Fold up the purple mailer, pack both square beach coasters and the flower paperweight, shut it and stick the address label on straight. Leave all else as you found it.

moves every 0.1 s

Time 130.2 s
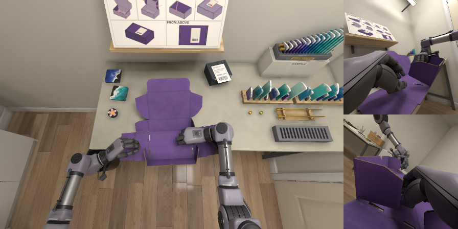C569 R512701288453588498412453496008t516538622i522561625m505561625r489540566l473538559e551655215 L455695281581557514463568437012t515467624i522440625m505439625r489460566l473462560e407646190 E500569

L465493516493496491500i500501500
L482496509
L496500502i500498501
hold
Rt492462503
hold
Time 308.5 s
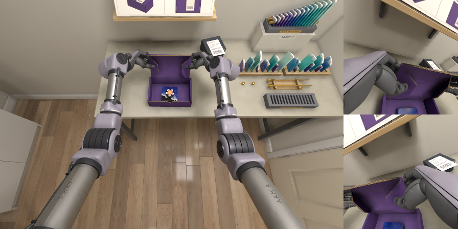C569 R517659378417556508519513597029t515526624i523570625m505570625r487570621l467568609e547624269 L473659379583556506516486402030t515476624i523431625m505431625r487430621l468435610e445620271 E500569

Rt501492501i500502501 Li500499500
Rt501498500i500501500m500501500 Li500502501
R501500496502500500500t500509499i500497499m500500499r500497500l501497500 L500500497502500500500
R501501492505500500500t500512498i500496499m500499499 L499501492505500500500t500499500
R502503486509500500500t500512499r500499500 L498503485509500500500t500497500
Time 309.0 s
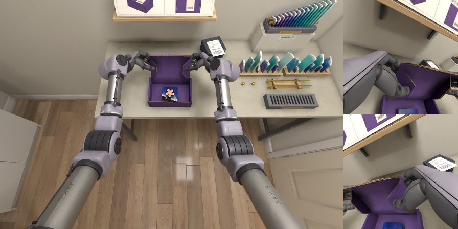C569 R517659377418556510518510598031t515524624i523571625m505571625r487570622l467568609e547626266 L473659378583556508516490402038t515483624i523430625m505430625r487430622l467430610e445623269 E500569

R502504481513500500500t501509499r500498500 L497504481513500500500t500496500
R502506478516501500500i500497500 L497506479517500499500t500499500
R501509477519501500500t500506499i500496500m500497500r500496499l500499500 L498508478519500499500t500496500
R500511478519500500500t500505499r500497499 L498511479519500499500t500492499i500504499m500503499r500503500l500502500
R500513480520500500500t500503499m500497500l500498500 L499512480520500499500t501484497i499508498m500505498r501506500l501506500
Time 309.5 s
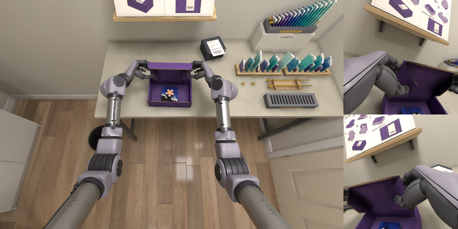C569 R518662368418551526519481596020t515533623i522568625m505569625r487569622l468567609e548639250 L472662368583551523516519403033t515478624i522430625m505430625r487430622l467430610e443638253 E500569

R499515481520500500500t500501500m500497500r500499500l501498500 L499513482520500499500t501481495i499510497m500506498
R499516481520500500500t500499501i500499500m500498500 L500515482520500499500t501489497i500506499m500504499
R499517482518499500500t500497501l500498500 L500517482519500499500t500498500m500503500r500504500l501503500
R498518483517499500500i500501500 L500519482517500499500t500504502i500502501l501503500
R498520483513500500500 L500520482513500499500t499506502i500501500r500504500
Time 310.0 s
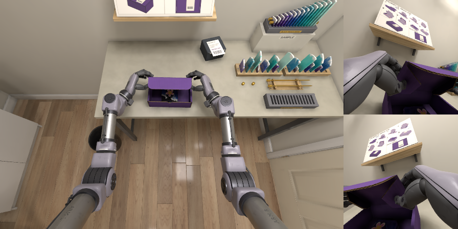C569 R518669359418540541518449584021t515531624i522567625m505568625r487569622l468564609e554645240 L471669360583540539516551415017t515467622i522436624m505434625r488436622l469437610e437643243 E500569

R498521484510500501500t500499500r500499500l500499500 L501522483510500499500m500503500r500503499l501502500
R498520485507500501500r500499500 L502521485507501500500t500503501l500502500
R499515489505500501500r500499500 L502516489505501500500t501502501i500500501
R499509493t501501500 L502510493i500499501m500501500r500503499
Rr500499499 Lt502500500
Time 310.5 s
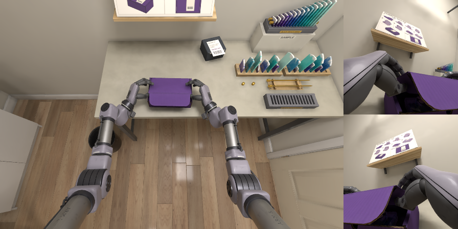C569 R518676353419534547519439577024t514528624i522568625m505567625r487572622l469563609e559646238 L471676355583534544516562423023t513473624i522436625m505435625r487433623l469439610e433643242 E500569

Lt502500500r500503499
L502503499499500499500
Rt501501500r500499500 Lr500503499
Rr500500501 Lt501500500
Rt501500500r500500501
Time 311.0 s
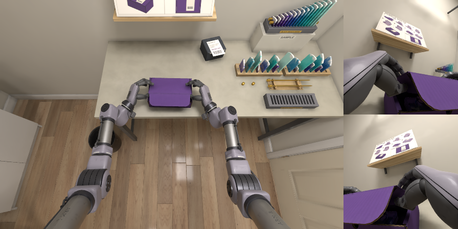C569 R518676353418534547519439577024t514528624i522568625m505567625r487574622l469563609e559646238 L471676354583534545516561423023t514474624i522436625m505435625r487432623l469439610e433643242 E500569

R501501500r500499500 L500501499t501503500i500497500m500498500r500500499l499496500
R503500500t500499500r500499499 L498500500t501507500i501491500m500492500r500495499l498491500
R508498501i500501500m500501500r500500499l500501500 L493499500t501510500i501487500m500491500l497486500
R513496501500501501500t500499500i500502500l500502500 L487497502499499499500t501509500i501489500m500490500r499490500
R518495501500503502500t500499500i500502500m500500499r500502500 L482495502500498498500t501507500m500493500l498490500
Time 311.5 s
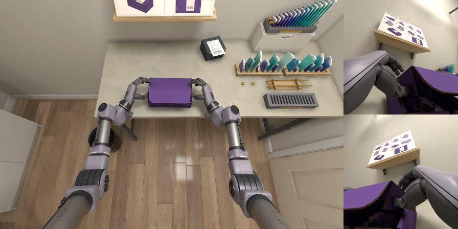C569 R522675354418533547520439577028t513527624i522569625m505571626r487574621l468565609e560645239 L468675355583533545518560422045t515484624i523423625m505424625r487424622l466426610e431643242 E500569

R521495501500504503500t500497500i500503500m500500499r500503500l499503500 L480493502500496497500t500502500m500496500
R526492503500505504500t501492500i501506500m500505500r499506500l498508500 L474492504500495496500
R529489505500506504500i501507500l498510500 L471490506500494495500
R524491505i500504500r500503500l498508500 L477489505500496496500
R516494503501501500500m500502500r500499500 L489488500500499498500
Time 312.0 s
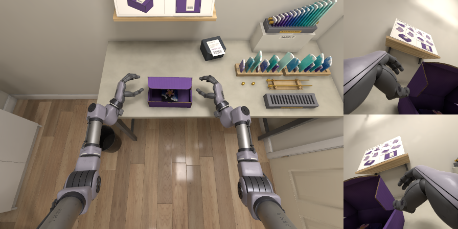C569 R534671356421529553529441575041t514519624i523576625m505575625r486580621l466575609e567645237 L456670357581528551527559424048t515485624i523422625m505422625r486421622l465421610e425642240 E500569

R512496502502497496500t501499500i500499500r500498500 L499482493501505501500
R513496502503494492500r500497500l500501500 L505473487503509504500
R512496503504491488500r500497500 L512466483504513505500
R510497502504490486500 L519464480504516506500
R509498502504489485500 L523465481504517506500
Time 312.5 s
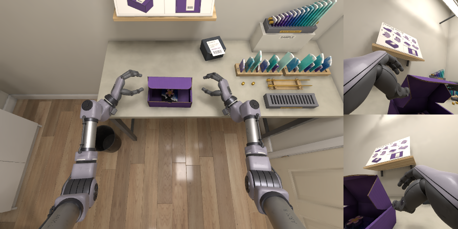C569 R540669356420540545508433574042t515519624i523575625m505575625r487576622l466576609e573642241 L461655348588533535507564424048t515485624i523422625m505422625r486421622l465421610e423644235 E500569

R509498502504489485500r500499500 L525467481504517506500
R510497503505488485500 L528470482504517506500
R509497502505488485500 L529474482504516506500
R509498502504489485500 L531477483504517507500
R509498502504489485500 L532479483504517507500
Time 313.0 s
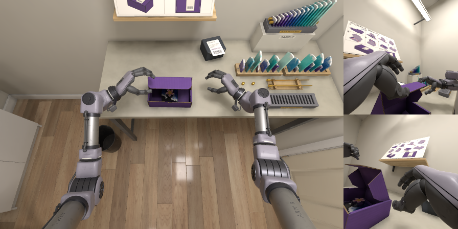C569 R545669357426558533474430566042t515519624i523575625m505575625r487576622l466576609e577636250 L477641338590542511476568431048t515485624i523422625m505422625r486421622l465421610e427645236 E500569

R508497502504489485500 L532480484504517506500
R508497502504489485500 L533480484504516506500
R508498502504489485500 L533480484504516506500
R509498502504488485500 L532480485504516506500
R508497502504489485500 L524485489502512505500
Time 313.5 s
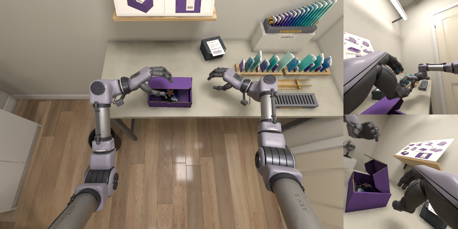C569 R550669358438574524443436552042t515519624i523575625m505575625r487576622l466576609e578629259 L493632329585552489451569446048t515485624i523422625m505422625r486421622l465421610e439643244 E500569

R508497501504489484500 L516490493501508503500
R507499500504489485500 L507496496501504501500
R506498501504489486500
R505498502503492489500
R503499501502495493500 L500500500
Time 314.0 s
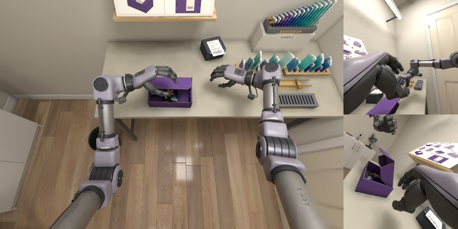C569 R554668358453586520422449536042t515519624i523575625m505575625r487576622l466576609e577623266 L496630328583553485447568449048t515485624i523422625m505422625r486421622l465421610e443642246 E500569

R501500500501497497500
L500500500
R500500500
hold
B501500500
B503494506
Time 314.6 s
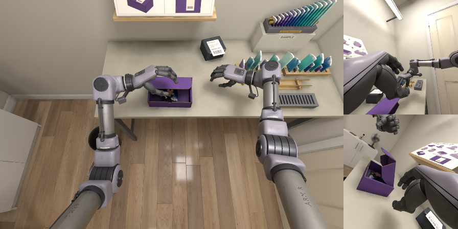C569 R554668358454586520421450535042t515519624i523575625m505575625r487576622l466576609e577622267 L496630328583553485448568449048t515485624i523422625m505422625r486421622l465421610e443642246 E500569

B508484518
B515471533
B521460546
B526452555
B530446562
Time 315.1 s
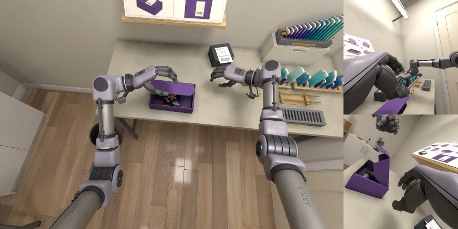C569 R558669360454586520421450535042t515519624i523575625m505575625r487576622l466576609e581622269 L500631330583553485448568449048t515485624i523422625m505422625r486421622l465421610e447642248 E500569

B531444565
B530446563
B528449560
B524456551
B518464540
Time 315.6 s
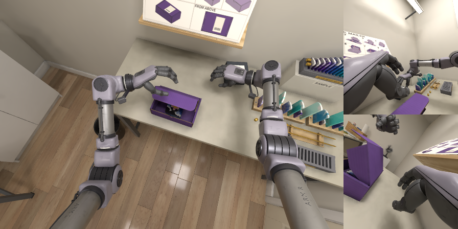C569 R554667362453586519420450533042t515519624i523575625m505575625r487576622l466576609e579621271 L497629330584553487449568448048t515485624i523422625m505422625r486421622l465421610e446641247 E500569

B511477526
B505490512
hold
hold
hold
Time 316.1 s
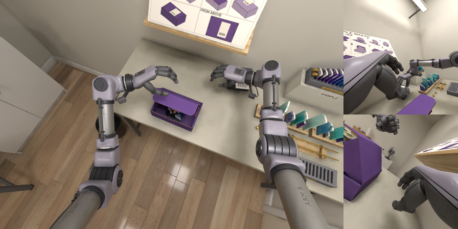C568 R562666360454586520421450535042t515519624i523575625m505575625r487576622l466576609e585620268 L504628330583553485447568450048t515485624i523422625m505422625r486421622l465421610e450640249 E500569

hold
hold
hold
R494503499t500501500m500499500r500499500l500498500 L500503499
R485507499t500504500i500496500m500495500r500495500l501495500 L500507499
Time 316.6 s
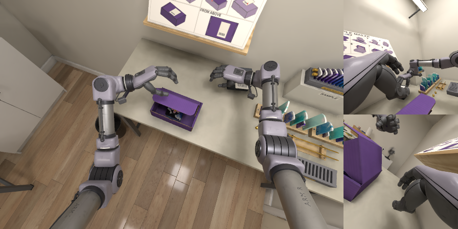C568 R561667360454586520421450535041t515519624i523575625m505575625r487575622l466575609e584620268 L504629330583553485447568450048t515485624i523422625m505422625r486421622l465421610e450640248 E500569

R472513497t500508500i499493500m500492500r501492500l502492500 L499512498
R461518497t500510500i499490500m500490500r501490500l502490500 L499515498
R455520496t500510500i499489500m500490500r501490500l501495500 L499517497
R453521496t500503500i500499500m500499500r500495500l501496500 L500517498
R454522495t501514496i499494498m500496498r500496500l501496500 L500517498
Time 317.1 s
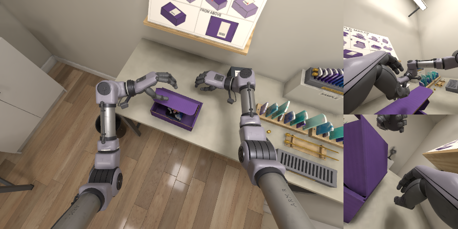C568 R540676358454586520421450535019t515530624i522565625m505564625r488563622l468565609e573626266 L504637329583553485447568450048t515485624i523422625m505422625r486421622l465421610e450641246 E500569

R455523495t499500500i500499500m500498500l501497500 L500518498
R464524495t500501501i500497501 L499521497
R475523494i500499501l500499500 L498524495
R486519493t501507498i500497499m500498499 L496524491
R493514491t502521493i499490497m500494498 L494523487
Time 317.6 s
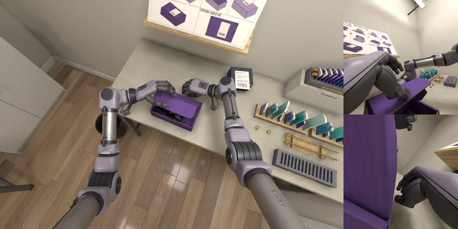C568 R525688355454586520421450535009t516536623i522560625m505561625r488561622l469562609e563628265 L503648326583553485447568450048t515484624i523422625m505422625r486421622l465421610e449643243 E500569

R497507492t500499500i500500501m500499500 L494524486
R499502495i500502501m500501501 L495523488
R499500498 L496522491
L497522494
Ri500501500 L500520499
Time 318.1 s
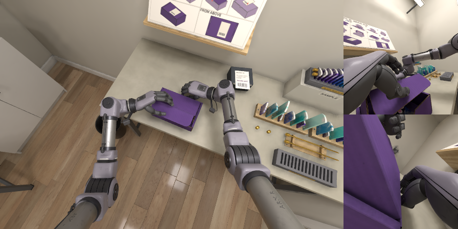C568 R525689353454586521421450535012t515533624i522560625m505560625r488561622l469562609e562630262 L500660320583553485447568450047t515484624i523422625m505422625r486421622l465421610e447645238 E500569

L502516504
L504512509t499501501
L505509511
L506506513
L506505513t498500500
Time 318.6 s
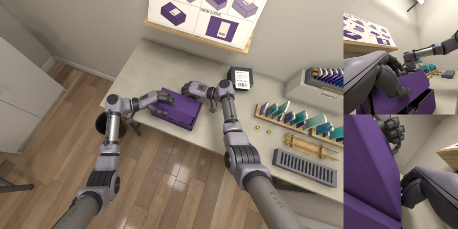C568 R525689353454586521421450535012t515533624i522561625m505560625r488561622l469562609e562630262 L502665325583553484447568450050t516486625i523422625m505422625r486421622l465421610e448643243 E500569

L505506510
L503509505t497499499
L500513500t497498499
L499514497t496498499
L498512496t496498500
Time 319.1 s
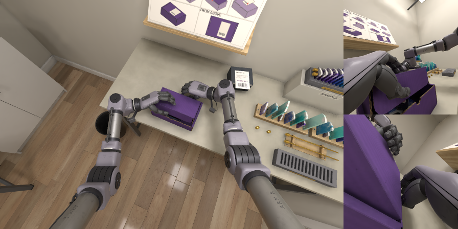C568 R525689353454586520421450535012t515533624i522561625m505560625r488561622l469562609e562630263 L503671326583553484447568450049t516485624i523422625m505422625r486421622l465421610e449641247 E500569

L498510497t496498500
Ri500501501 L499505498
hold
Lt497499500
Lr500501500
R500499500
R502494502 L500501500
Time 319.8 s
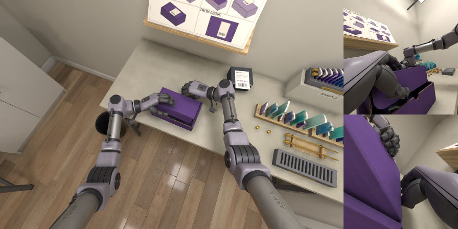C568 R525689353454586520421450535013t515533624i522561626m505560625r488561622l469562609e562630263 L503672326583553485447568450048t514485625i523422625m505421625r486421622l465421610e448641246 E500569

R505487503i500500499
R512475498
R517465489 Lt498498499
R516463478 Lm500501500
R510465470 Lt499498499
